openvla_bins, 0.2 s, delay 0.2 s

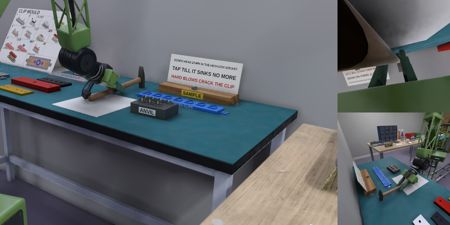R -181 -82 1316, 42 35 83, -84 -20 51, 29. Camera 338, 5 -95 -30

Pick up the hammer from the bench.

128 128 128 128 128 128 23
